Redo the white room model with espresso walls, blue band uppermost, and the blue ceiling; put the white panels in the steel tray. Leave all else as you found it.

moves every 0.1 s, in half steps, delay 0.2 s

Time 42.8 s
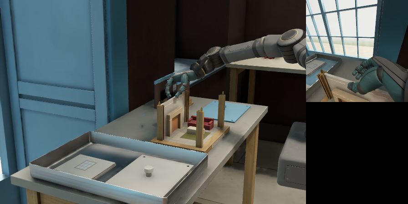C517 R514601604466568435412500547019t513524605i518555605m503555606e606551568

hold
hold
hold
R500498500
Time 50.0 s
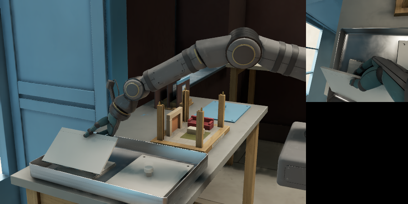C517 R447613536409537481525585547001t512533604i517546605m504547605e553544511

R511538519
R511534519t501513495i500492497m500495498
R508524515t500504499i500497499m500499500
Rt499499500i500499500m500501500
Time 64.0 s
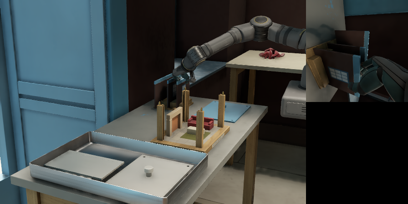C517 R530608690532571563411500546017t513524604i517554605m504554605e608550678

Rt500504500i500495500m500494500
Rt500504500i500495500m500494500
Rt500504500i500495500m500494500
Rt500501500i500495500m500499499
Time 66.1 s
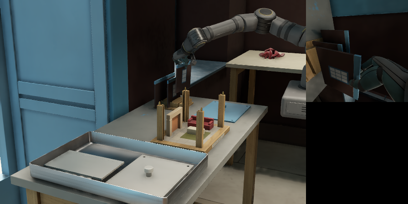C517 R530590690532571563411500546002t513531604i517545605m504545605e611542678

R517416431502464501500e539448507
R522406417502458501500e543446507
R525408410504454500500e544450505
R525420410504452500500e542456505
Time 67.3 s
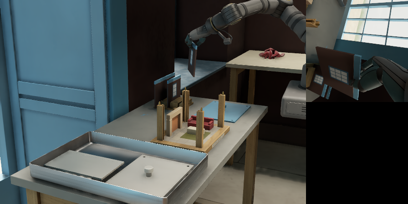C517 R537564657485567572402498481001t513531604i517545605m504545605e628526683

R519498436504452502500
R519500436502452501500t499511496m500496498
R517500435502452501500
R517500435502452501500
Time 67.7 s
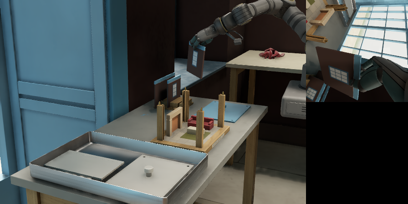C517 R539564647465566567410497456001t513531604i517545605m504545605e631527686

R517500435504452502500
R519500436504452502500
R518502438504452502500e503526517
R518502440502452501500
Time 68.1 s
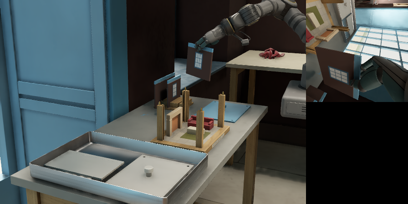C517 R541564637450565558423498436001t512531604i517545605m504545606e634529689

R515504441502454501500
R513508449502458501500
R511516459502466501500
R508528473502478501500
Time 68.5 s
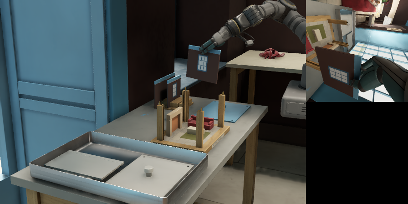C517 R544564625434563541446499416002t512531604i517545605m504545606e634533691

R505538485
R502530492
hold
R500506500
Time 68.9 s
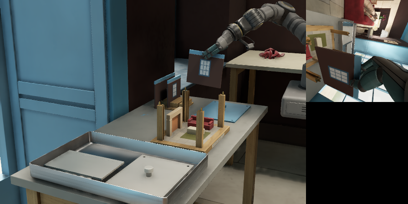C517 R545568619428562532459500409002t512531604i517545605m504545606e633536692

hold
hold
hold
hold
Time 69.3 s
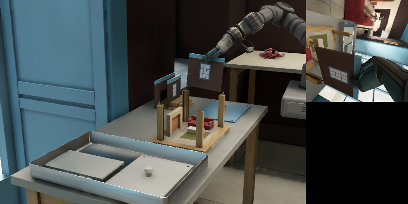C517 R545571618428562531460500409002t512531604i517545605m504545606e633536692

R500500500
R500504500501500498500
R501508503503500499500
R501512503505500498500
R501514503
R500514500
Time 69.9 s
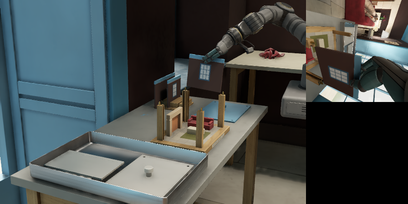C517 R545571618429562532460501409002t512531604i517545605m504545606e633536692

R500514500500500500500
R503512499
R508510497
R511506496
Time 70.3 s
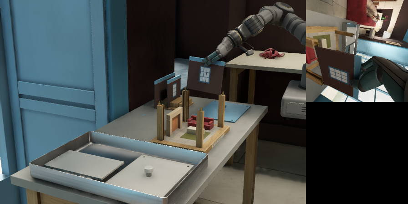C517 R545574618429562533460502409002t512531604i517545605m504545606e632536692

R508508497
R503510499498500499500
R499514502499500497500
R497514501
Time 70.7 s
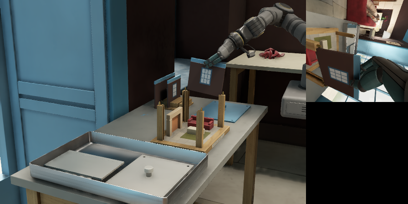C517 R546575618429562533460502409002t512531604i517545605m504545606e632537692

R496512503497500496500
R496512505498500495500
R493512506496500494500
R494512504
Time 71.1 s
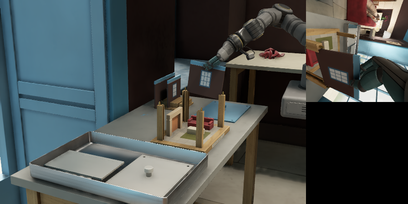C517 R546578618430563532460502409001t512531604i517545605m504545605e631538692

R494512504498500495500
R496510505497500496500
hold
hold
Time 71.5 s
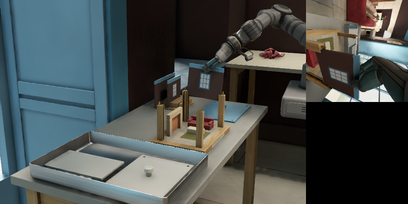C517 R545580618432566531460502409001t512531604i517545605m504545605e631538692

hold
Rt501511496
hold
R499502502501500498500
R495516502498500495500
R491532505495500491500e488520501
R491552505495500491500
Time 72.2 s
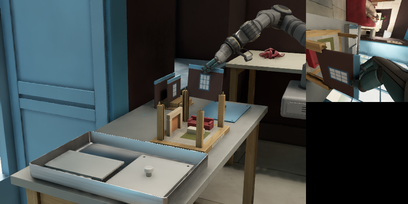C517 R545581619432567531460501408001t513531604i517545605m504545605e631539692

R496568505496502494500
R499578502
R500582500
R500576500
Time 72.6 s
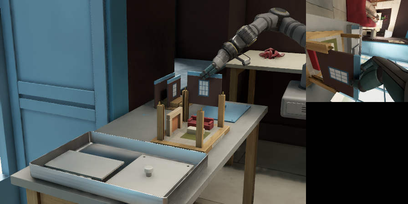C517 R544586619435570530460501408001t513531604i517545605m504545605e629543693

R502564501
R502550501
R502538501t500508497i500495498m500497498
R500526500t500503499i500498499m500499499
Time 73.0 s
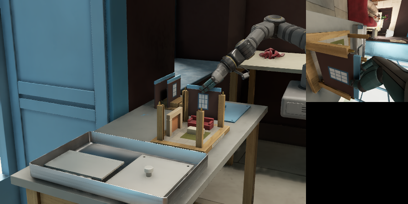C517 R544599619436570530459501409002t513531604i517545605m504545605e626550693

Rt500499500i500501500m500501500
Rt500499500i500501500m500501500
Rt500498500i500502500m500502500
Rt500498500i500503500m500503500
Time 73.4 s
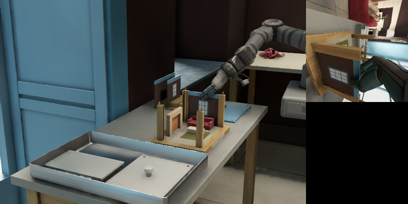C517 R544606619436571530459501409003t513530604i517546605m503546605e625553694

Rt500494500i500506500m500507500
Ri500507500m500508500
Rt500497500m500506500
R501496503
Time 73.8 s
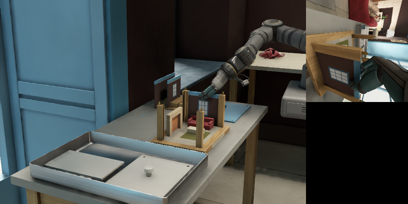C517 R544606619436571530459501409012t512526604i517551605m503551605e625554694

R502480501e505490503
R499458502e507474499
R498432510e516456499
R492420521500504500500e524446500
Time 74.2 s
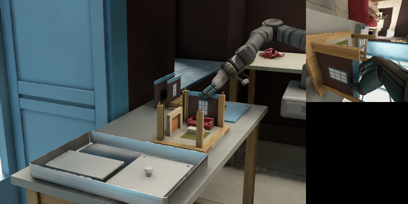C517 R544605619436571530459501409018t512524604i517555605m503555605e625553694

R488430534500518500500
R483452545500532500500
R479476559500542500500
R477492567502546501500
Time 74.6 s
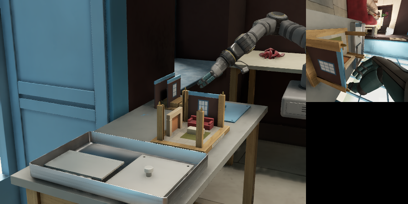C517 R543593623437571533455501411018t512524604i517555605m503555605e628546694

R475500572502548501500
R474504574502550501500
R473504576502550501500e484506492
R473506576502548501500
